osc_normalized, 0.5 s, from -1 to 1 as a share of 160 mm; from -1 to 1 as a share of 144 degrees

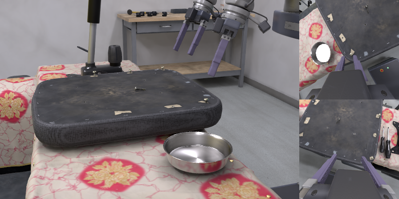R 596 -54 166, 45 10 -89, 21 -98 0, 80. L 623 226 157, 38 4 -92, -40 -90 -20, 26. Camera 1019 1029 378, -25 -91 -32, -96 27 -1

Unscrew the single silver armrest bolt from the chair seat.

[0.008, 0.002, -0.002, 0.000, 0.000, 0.000, -1.00, 0.007, 0.002, -0.003, 0.000, -0.001, 0.000, 0.35]
